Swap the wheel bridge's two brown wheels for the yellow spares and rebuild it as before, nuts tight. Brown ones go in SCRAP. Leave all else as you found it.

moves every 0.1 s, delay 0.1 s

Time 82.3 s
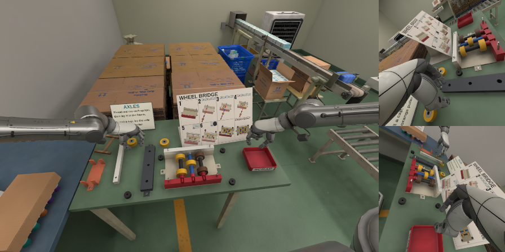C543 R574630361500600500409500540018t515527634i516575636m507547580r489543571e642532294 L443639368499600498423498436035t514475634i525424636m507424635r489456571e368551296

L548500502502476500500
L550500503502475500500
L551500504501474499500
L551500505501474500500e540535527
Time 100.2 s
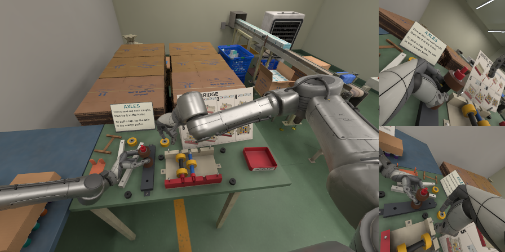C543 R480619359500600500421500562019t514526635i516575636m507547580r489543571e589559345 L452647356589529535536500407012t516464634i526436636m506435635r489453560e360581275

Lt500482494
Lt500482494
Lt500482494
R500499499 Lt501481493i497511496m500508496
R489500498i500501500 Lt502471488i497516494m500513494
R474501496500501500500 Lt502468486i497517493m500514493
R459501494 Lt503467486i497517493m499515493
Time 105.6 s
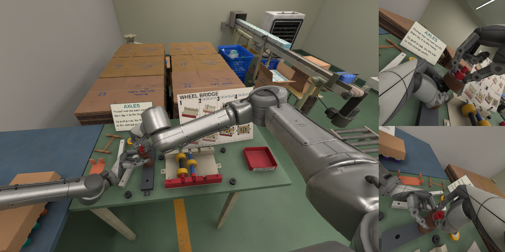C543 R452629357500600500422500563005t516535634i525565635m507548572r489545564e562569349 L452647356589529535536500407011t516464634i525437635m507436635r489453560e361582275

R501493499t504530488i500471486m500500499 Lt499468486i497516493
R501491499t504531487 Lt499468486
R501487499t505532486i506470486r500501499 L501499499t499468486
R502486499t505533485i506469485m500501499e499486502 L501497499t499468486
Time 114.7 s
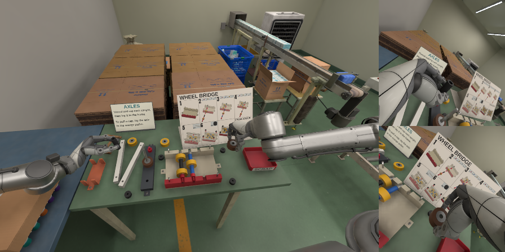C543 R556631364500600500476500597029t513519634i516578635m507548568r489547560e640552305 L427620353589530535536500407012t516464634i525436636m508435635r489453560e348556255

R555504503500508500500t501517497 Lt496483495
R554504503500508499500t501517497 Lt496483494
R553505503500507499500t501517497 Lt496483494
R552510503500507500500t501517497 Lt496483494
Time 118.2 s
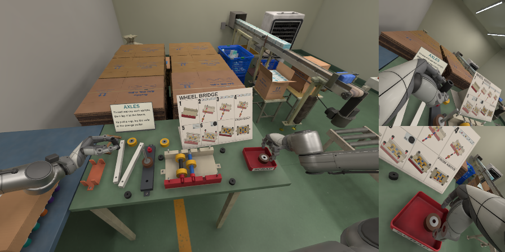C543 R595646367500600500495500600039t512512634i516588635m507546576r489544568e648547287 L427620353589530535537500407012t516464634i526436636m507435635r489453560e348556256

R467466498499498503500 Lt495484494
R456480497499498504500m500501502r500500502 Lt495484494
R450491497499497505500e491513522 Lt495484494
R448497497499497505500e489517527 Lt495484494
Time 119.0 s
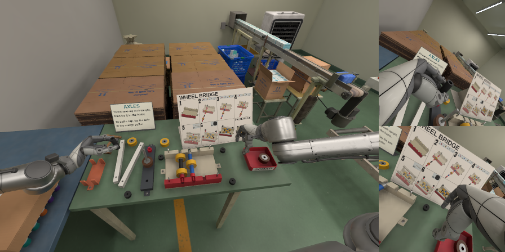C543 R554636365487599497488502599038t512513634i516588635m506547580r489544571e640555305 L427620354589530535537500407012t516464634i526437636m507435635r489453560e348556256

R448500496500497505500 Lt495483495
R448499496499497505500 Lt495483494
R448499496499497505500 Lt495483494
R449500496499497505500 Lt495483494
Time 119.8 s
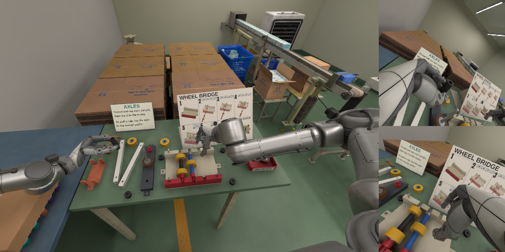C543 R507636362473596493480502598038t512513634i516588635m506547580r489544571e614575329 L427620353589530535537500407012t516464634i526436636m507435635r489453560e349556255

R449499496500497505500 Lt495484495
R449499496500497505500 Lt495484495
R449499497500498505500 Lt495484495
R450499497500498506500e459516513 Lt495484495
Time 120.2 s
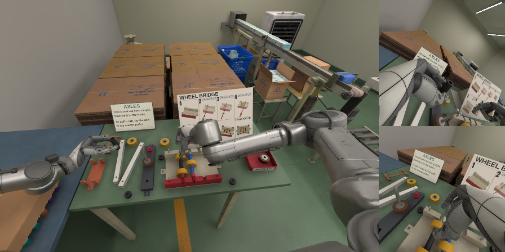C543 R484636361467594491476501597038t512513634i516588635m506547580r489544571e597583337 L427620353589530535537500407012t516464634i526437636m507435635r489453560e349556255

R450500496499497506500e459512512 Lt495484494
R451506496499497505500e459516508 Lt495484494
R455515495500498504500e460522502 Lt495484495
R465526494e467526496 Lt495484495
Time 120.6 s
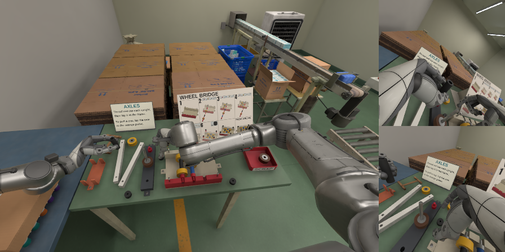C543 R462639359461591488472501596038t512513634i516588635m506547580r489544571e579590340 L427620353589530535537500407012t516464634i526437636m507435635r489453560e349556255

R476534494e475528492 Lt495484495
R486531495e484523491 Lt495484495
R493522496e491516493 Lt495484495
R496514497e494511495 Lt495484495
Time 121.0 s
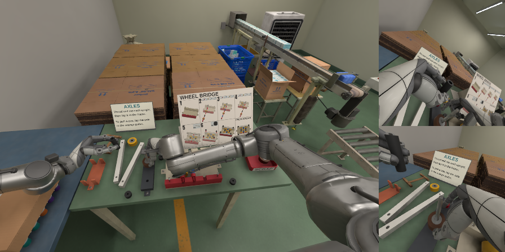C543 R454652358460591488472500596038t512513634i516588635m506547580r489544571e571599337 L427620353589530535537500407012t516464634i526437636m507435635r489453560e349556255

R496512497500500501500e495509496 Lt495484494
R498507499 Lt495484494
R501502499 Lt495484494
Lt495484495
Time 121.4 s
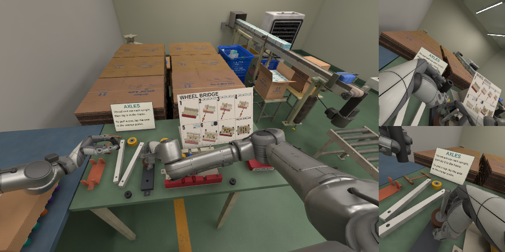C543 R453655357460591488472500596038t512513634i516588635m506547580r489544571e569602336 L427620353589530535537500407012t516464634i526437636m507435635r489453560e349556255

Lt495484495
Lt495484495
Lt495484495
Lt495484495
R502499500 Lt495484495
Lt495484494
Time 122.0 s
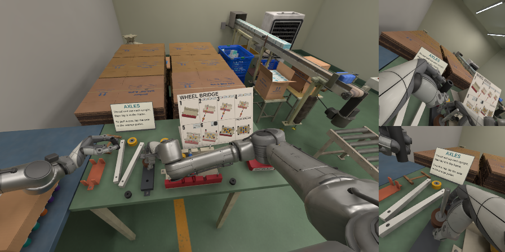C543 R453655357460591488472500596038t512513634i516588635m506547580r489544571e570602336 L427620353589530535537500407012t516464634i526437636m507435635r489453560e349556255

Lt495484494
Lt495484495
Lt495484495
Ri500497500 Lt495484495
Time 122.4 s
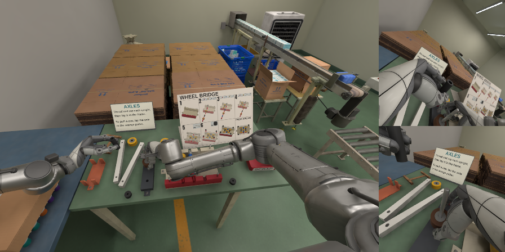C543 R453655357460591488472500596038t512513634i516588635m506547580r489544571e570602336 L427620353589530535537500407012t516464634i526437636m507435635r489453560e349556255

Rt501503500i500495500 Lt495484495
Ri500495500 Lt495484495
Ri500495500 Lt495484495
Rt501502500i500495500 Lt495484494
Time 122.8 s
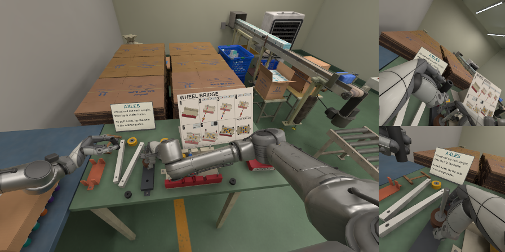C543 R453655357460591488472500596034t513516634i517583635m506547580r489544571e570602336 L427620353589530535537500407012t516464634i526437636m507435635r489453560e349556255

Ri500495500 Lt495484494
Rt501503500i500495500 Lt495484494
Lt495484495
Rt501510499i501490498m500500497r500500497 Lt495484495
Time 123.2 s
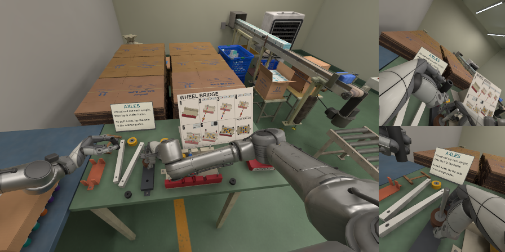C543 R453655357460591488472500596031t513517634i517579636m507547580r489544571e570602336 L427620353589530535537500407012t516464634i526437636m507435635r489453560e349556255

Rt501517497i502484496 Lt495484495m499508496
R501495499t501517497m500500497r500500497 Lt495484495
R501483499t501519497i501483496m500500497r500500497 Lt495484495
R501472499t501518497m500500497r500500497 Lt495484495
R501468499t501518497m500500497r500500497e500481510 Lt495484494m500507497
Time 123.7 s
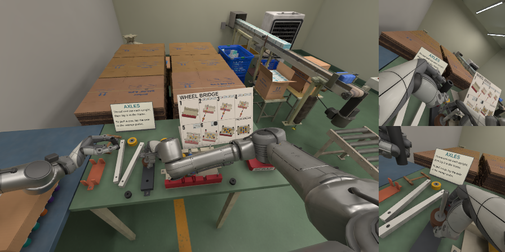C543 R453651357460591488472500596029t513518634i516578635m507547575r489544567e570599338 L427620353589530535537500407012t516464634i526437636m506435634r489453560e349556255

R501466499t501518497m500500497r500501497e499478511 Lt495484494
R501466499t501518497m500500497r500501497e499479510 Lt495484494
R501466499t501518497m500500497r500501497e499480509 Lt494484495
R501466499t501518497m500500497e499479509 Lt494484495i499507497
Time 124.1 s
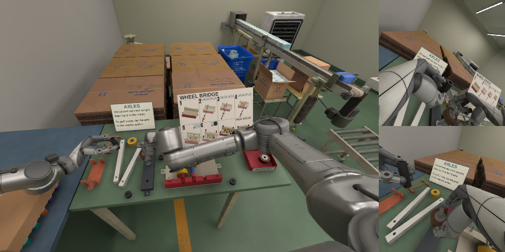C543 R453636357460591488472500596029t513518634i516578635m507547571r489545563e570590342 L427620353589530535537500407012t516464634i526437636m507435635r489453560e349556255

R504468499t501518497m500501497r500501498e502479508 Lt494484495
R512470500t501518497e509480506 Lt494484495
R523477501500501500500t501518497r500502499e520485502 Lt494484495i499506498
R539491502500502500500t500518497e535493495 Lt494484495
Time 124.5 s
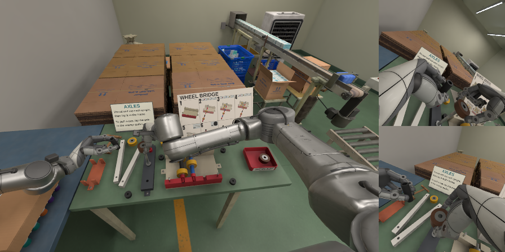C543 R456623357460591488472500596029t513518634i516578635m507548568r489546561e575582344 L427620353589529535537500407012t516464634i526437635m507435635r489453560e349556255

R551501502500503500500t500518497e546497489 Lt494484495
R555505502500503500500t500518497e550497485 Lt494484495
R554506502500503500500t500518497e550496482 Lt494484495
R553505503500502500500t500518497e549494479 Lt494484495
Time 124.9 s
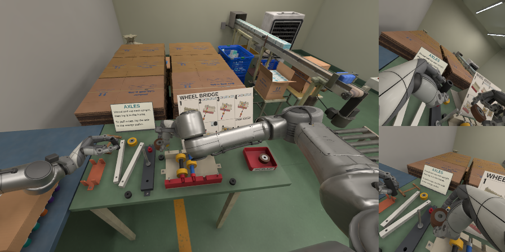C543 R477624359459591491476499597029t513518634i516578635m507548568r489547560e596581338 L427620353589530535537500407012t516464634i526437635m507435635r489453560e349556255

R553505503500502500500t500518497i503483497e549492476 Lt494484494
R554505503499503500500t500518497e547489474 Lt494484494
R554505503499503500500t500518497e544487472 Lt494484495
R554505503500503500500t500518497i502483496e543485469 Lt494484495
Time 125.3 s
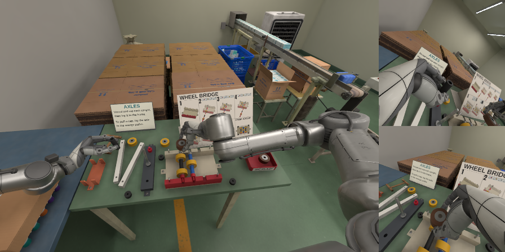C543 R500626361458591492480500598029t513518634i517578636m507548568r489547560e618576326 L427620353589530535537500407012t516464634i526437635m507435635r489453560e349556255

R554505502500503500500t500518497e540483467 Lt494484495
R553505502500502499500t500518497e537480467 Lt494484495
R553505503500502499500t500518497e533477467 Lt494484495
R553504503500503500500t500518497e529478466 Lt494484495
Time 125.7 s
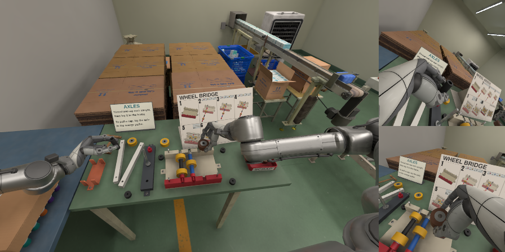C543 R523629362458591493484500599029t513518634i517578635m507548568r489547560e634568311 L427620353589530535537500407012t516464634i526437635m507435635r489453560e348556255

R553504502500503500500t500518497e527477465 Lt494484494
R553505502500503500500t500518497e522474468 Lt494484494
R553505503500503500500t500518497 Lt494484495
R553505503500503500500t500518497 Lt494484495
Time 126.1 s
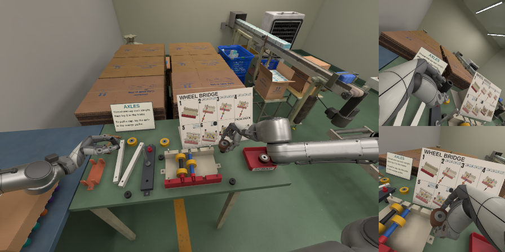C543 R547631364458591495489500599029t513518634i517578635m507548568r489547560e645557296 L427620353589530535537500407012t516464634i526437635m507435635r489453560e348556255

R553505503500503500500t500518497 Lt494484495
R553507503500503500500t500518497 Lt494484495
R550511502500503500500t500518497 Lt494484495
R545521502500503500500t500518497 Lt494484495
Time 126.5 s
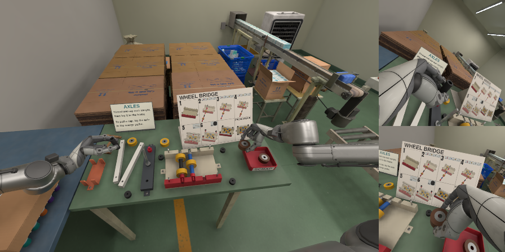C543 R570634365458591497493500600029t513518634i517578635m507548568r489547560e649549284 L427620354589530535537500407012t516464634i526437635m507435635r489453560e348556256

R536532502t500518497 Lt494484494
R521542500t500518497 Lt494483494
R509545499t500518497 Lt494484494
R502539499500501499500t500518497 Lt494484495
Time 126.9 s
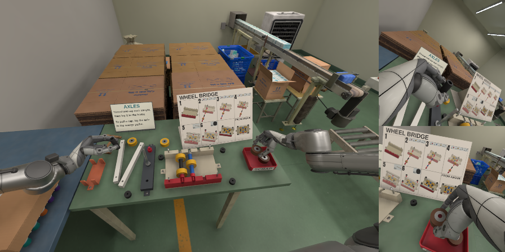C543 R583650366457590498495500600029t513518634i517578635m507548568r489547560e650561282 L427620354589530535537500407012t516464634i526437635m507435635r489453560e348556256

R499529499t500518497 Lt494484495
R499518499t500518497 Lt494484495
R500510498t500518497 Lt494484495
Rt500518497 Lt494484495
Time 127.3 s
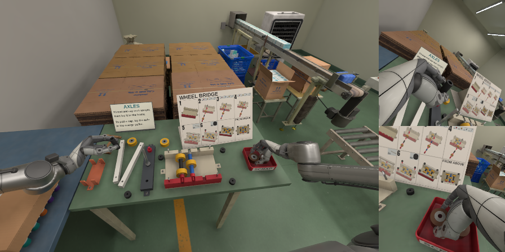C543 R583661366458591498495500600029t513518634i517578635m507548568r489547560e649570281 L427620354589530535537500407012t516464634i526437635m507435635r489453560e348556256

R499500499t500518497 Lt494484494
Rt500518497 Lt494484494
Rt500518497 Lt494484494
Rt500518497 Lt494484495
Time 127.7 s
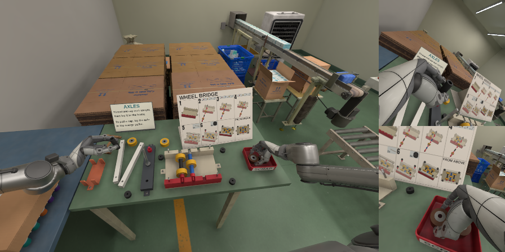C543 R583662366458591498495500600029t513518634i517578635m507548568r489547560e649570281 L427620354589530535537500407012t516464634i526437635m507435635r489453560e348556256

Rt500518497 Lt494484495
Rt500518497 Lt494484495
R499499499t500518497 Lt494484495
Rt500518497 Lt494484495
Rt500518497 Lt494484495
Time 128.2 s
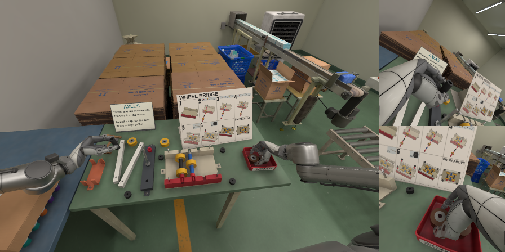C543 R582662366458591498495500600029t513518634i517578635m507548568r489547560e649570282 L427620354589530535537500407012t516464634i526437635m507435635r489453560e348556256

Rt500518497 Lt494484495
Rt499516498i501485497 Lt494484494
Rt500507499i501494499 Lt494483494
R500500499t500499500i501500500 Lt494484494
Ri500501500 Lt494484495
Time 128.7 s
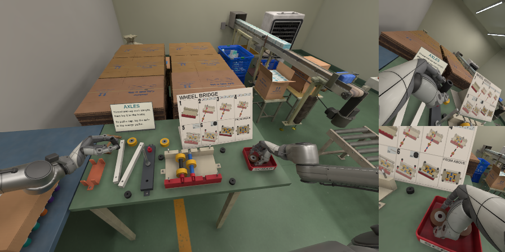C543 R582662366458591498495500600031t513517634i517579636m507548568r489547560e649571282 L427620354589530535537500407012t516464634i526437635m507435635r489453560e348556256

Rt500499500 Lt494484495
Ri500501500 Lt494484495
R500499499t500498500i500502500 Lt494484495
R500486498t499494500i500508500m500499502r500499502 Lt494484494
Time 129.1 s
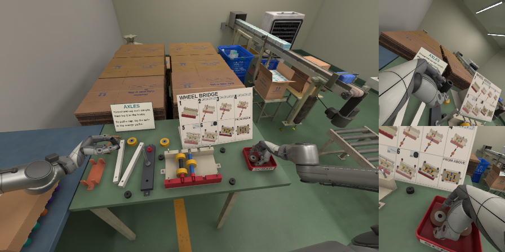C543 R583662366458591498495500600033t513515634i517581636m507548568r489547560e649571282 L427620354589530535537500407012t516464634i526437635m507435635r489453560e348556256

R500469499t499495500i500508500m500499506r500497506 Lt494484494
R496456499t500498500m500498508r500497507 Lt494484494
R491450500500499500500t500501500m500499508r500498507e500454507 Lt494484495e500501501
R478455503500497500500t500502500m500500506r500499505e496464513 Lt494484495
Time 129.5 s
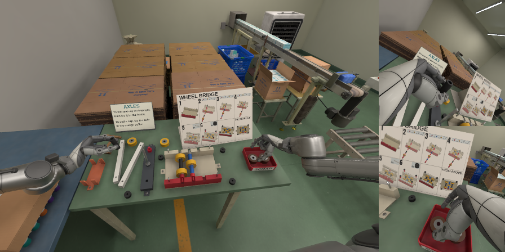C543 R581645367458591498495500600040t512511634i517588636m507546576r489544568e650555283 L427619354589530535537500407012t516464634i526437635m507435635r489453560e348556256

R464467506500496501500t500502500i499500500e492483520 Lt494484495
R453481507500495501500r500500502e489500528 Lt494484495e500501501
R448492508500494500500e487513533 Lt494484495
R446497509500494500500 Lt494484495
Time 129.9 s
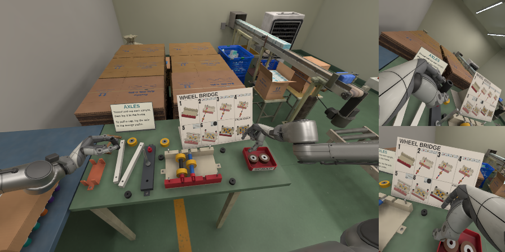C543 R562636370458591495488500599038t512513634i516589636m507547580r489543571e646553293 L427620354589530535537500407012t516464634i526437635m507435635r489453560e348556256

R446499509500494500500 Lt494484495
R446499509500494500500 Lt494484495
R447499509500495500500 Lt494483494
R446499508501495500500e472517537 Lt494483494
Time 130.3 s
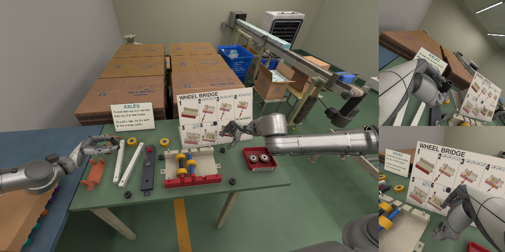C543 R539636374459591491479501598038t512513634i516589636m507547580r489543571e636563309 L427620353589530535537500407012t516464634i526437635m507435635r489453560e348556255

R446498509501495500500e468516537 Lt494484494
R447498509500494500500e465514536 Lt494484495
R447499508500494500500e463514534 Lt494484495
R447499509501495500500e460512533 Lt494484495
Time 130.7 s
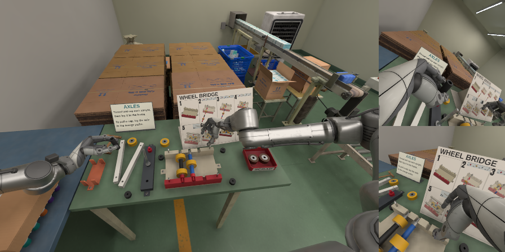C543 R515636378460591487471501596038t512513634i516589636m507547580r489543571e622569324 L427620353589530535537500407012t516464634i526437635m507435635r489453560e348556255

R448499509501495500500 Lt494483495
R447498509501495500500 Lt494483494
R447499509500495500500 Lt494484494
R447499509500494501500 Lt494484494
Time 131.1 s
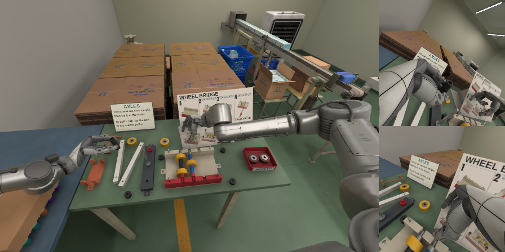C543 R492636383461591484463501593038t512513634i516589636m507547580r489543571e603572337 L427620353589530535537500407012t516464634i526437635m507435635r489453560e348556255

R448498509501494501500e453502521 Lt494484495
R448498509501495500500e449499520 Lt494484495
R448498509501495500500e447500517 Lt494484495
R447499509501495501500e448499513 Lt494483495
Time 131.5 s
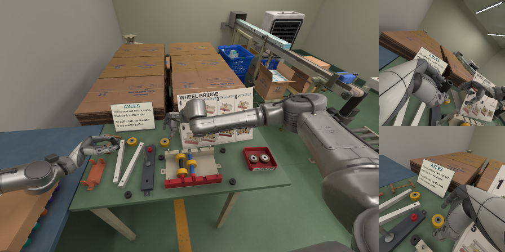C543 R468636387463591480455501589038t512513634i516589636m507547580r489543571e582572345 L427620353589530535537500407012t516464634i526437635m507435635r489453560e349556255

R448498509501495501500e445498511 Lt494483495
R448498509501495500500e444496507 Lt494483494
R448499509501495500500e441495504 Lt494483494
R448499509501495501500 Lt494484494
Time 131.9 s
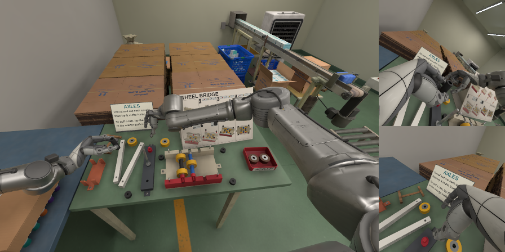C543 R445636391465591477447501585038t512513634i516589636m507547580r489543571e558570349 L427620353589530535537500407012t516464634i526437635m507435635r489453560e349556255

R449501510501495501500 Lt494484494i499507498
R455512509501496500500 Lt494484494
R463526507501497500500 Lt494484495
R478532505501498501500 Lt494484495
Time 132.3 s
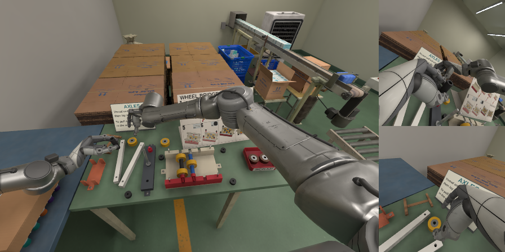C543 R424642394467591474441501581038t512513634i516589636m507547580r489543571e532571345 L427620353589530535537500407012t516464634i526437635m507435635r489453560e349556255

R493532502 Lt494484495
R502522500 Lt494483495
Lt494483495
Lt494483495
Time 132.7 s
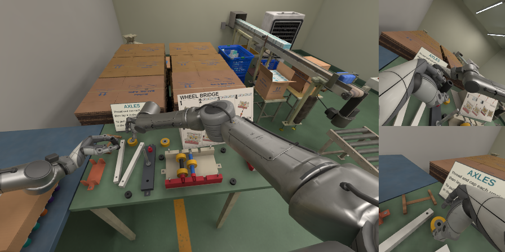C543 R422652395466591474440500580038t512513634i516588636m507547580r489543571e525578341 L427619353589530535537500407012t516464634i526437635m507435635r489453560e349556255

Lt494483494
Lt494483494
Lt494483494
Lt494484494
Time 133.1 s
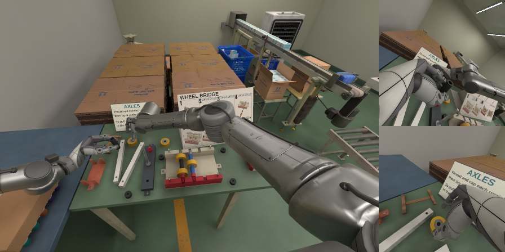C543 R422652395466591475441500580038t512513634i516588636m507547580r489543571e525578341 L427620353589530535537500407012t516464634i526437635m507435635r489453560e349556255

R504498498 Lt494484494
Re497497500 Lt494483494
Lt494483495m500507498
Lt494484495
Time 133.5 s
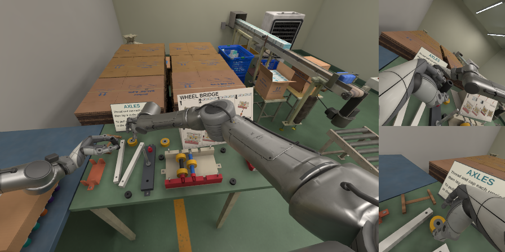C543 R422652395466591475441500580038t512513634i516588636m507547580r489543571e526577341 L427620353589530535537500407012t516464634i526437635m507435635r489453560e349556255

Lt494484494
R502501497 Lt494484495m499508497
R502510497 Lt494484495
R502518497 Lt494484495
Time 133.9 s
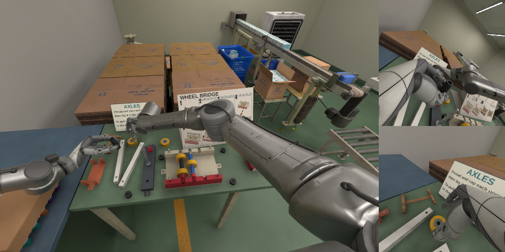C543 R423654395466591475441500580038t512513634i516588636m507547580r489543571e525579340 L427620353589530535537500407012t516464634i526437635m507435635r489453560e349556255

R501519497 Lt494483494
R501515498 Lt494483494
R502512497 Lt494483494
R503508497 Lt494484495
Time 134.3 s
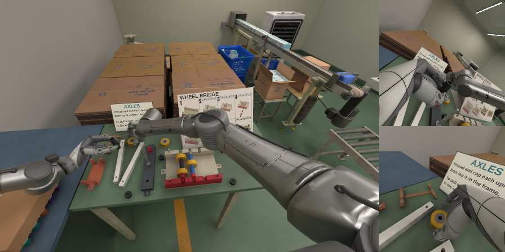C543 R422662395466591475441500580038t512513634i516588636m507547580r489543571e521584337 L427620353589530535537500407012t516464634i526437636m507435635r489453560e349556255

R502503497 Lt494484494
Lt494484494
Lt494484494
Lt494484495
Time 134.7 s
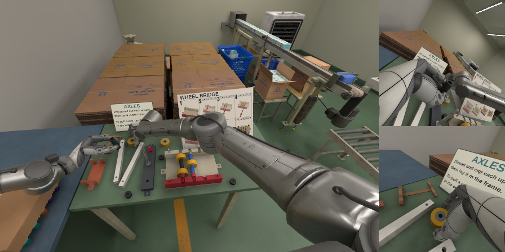C543 R422663395466591475441500580038t512513634i516588636m507547580r489543571e520585336 L427620353589530535537500407012t516464634i526437635m507435635r489453560e349556255

Lt494484495
Lt494484495
Lt495483495
R502497497 Lt495483495
Lt495484494
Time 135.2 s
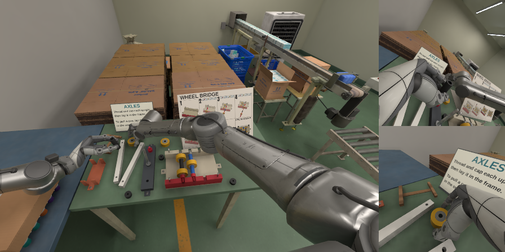C543 R422663395466591475441500580038t512513634i516588636m507547580r489543571e520585336 L427620353589530535537500407012t516464634i526437635m507435635r489453560e349556255

Lt495484494
Lt495484494
Rt500498500 Lt495484495
Rt500502500i500497500 Lt495484495
Rt500503500i500495500 Lt495484495
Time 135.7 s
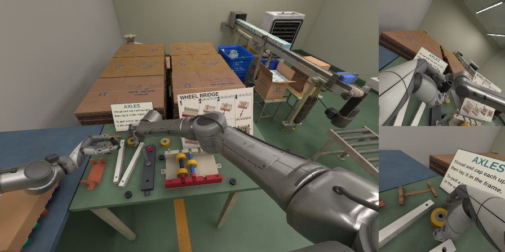C543 R422663395466591475441500580038t512513634i516588636m507547580r489543571e520585336 L427620353589530535537500407012t516464634i526437635m507435635r489453560e349556255

Ri500495500 Lt495484494
Ri500495500 Lt495484494
Rt500502500i500494500 Lt495484494
Rt500502500i500494500 Lt495484495
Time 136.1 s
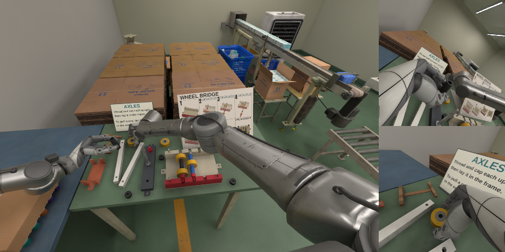C543 R422663395466591475441500580032t513516634i516581636m507547580r489543571e520585336 L427620353589530535537500407012t516464634i526437635m507435635r489453560e349556255

Rt500503500i500494500 Lt495484495
Rt500499500i500499500 Lt495484495
Rt500506499i501493498r500500499 Lt495484495
Rt501513498i502487497m500500497r500500497 Lt495484495
